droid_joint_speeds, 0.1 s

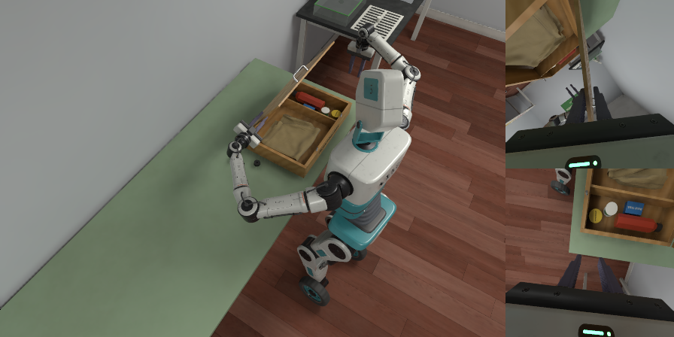R joints 100 72 -80 70 -94 109 -103, 444 -563 241, 0 0 -100, 98 18 0, 41. L joints 66 47 -68 87 -28 41 71, 567 37 276, 22 -97 -9, 86 15 49, 19. Torso joints 354. Base. Camera -254 994 1621, 39 -43 -81, -73 -68 0

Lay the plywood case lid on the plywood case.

[0.00, 0.00, 0.00, 0.00, 0.00, 0.00, 0.00, 0.68, -0.01, 0.00, 0.00, 0.02, 0.00, -0.02, 0.00, 0.86, 0.000, 0.000, 0.000, 0.00]
